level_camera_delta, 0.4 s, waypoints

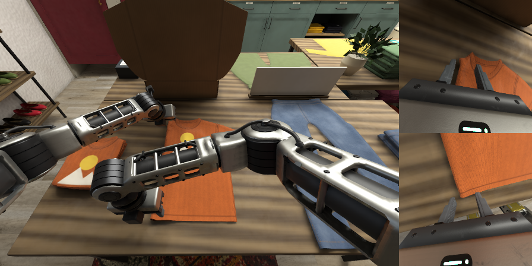R -134 486 134, 12 99 0, 99 -12 0, 45. L -135 485 509, 12 81 57, 99 -15 0, 45. Base. Head 0 49. Camera 1340, 0 75 66, 100 0 0

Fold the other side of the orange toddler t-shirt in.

R500486500500500502501 L499485501500500501500 B500500500 E501500
